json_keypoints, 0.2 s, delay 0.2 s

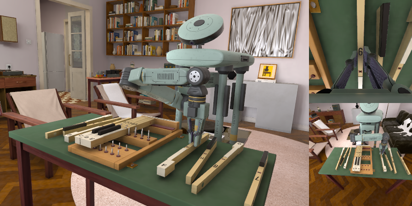R 530 243 938, -1 0 -100, -16 99 1, 14. Base. Camera 1246 670 1229, -73 -66 -18, -67 74 4
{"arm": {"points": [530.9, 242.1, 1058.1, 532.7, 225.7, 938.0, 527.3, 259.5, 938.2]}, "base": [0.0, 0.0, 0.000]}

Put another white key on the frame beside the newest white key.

{"arm": {"points": [539.2, 210.5, 1126.2, 540.2, 201.0, 1006.1, 537.0, 221.0, 1006.2]}}
